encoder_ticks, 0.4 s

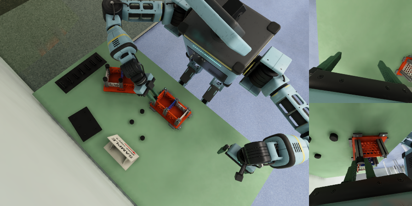R joints 124 47 -103 115 -60 51 -50, 424 -77 100, -16 62 -77, -97 -26 -1, 23. L joints 128 73 -89 113 97 -99 41, 439 385 152, 0 0 -100, 0 -100 0, 110. Torso joints 395. Base. Camera 799 163 1028, -34 -21 -91, -67 74 8
3463,2580,880,3357,1364,2632,1484,23,3504,2878,1037,3337,3154,924,2514,110,395,0,0,2048

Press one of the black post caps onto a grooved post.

3449,2578,875,3354,1354,2624,1479,0,3504,2877,1037,3335,3154,924,2514,110,395,0,0,2048
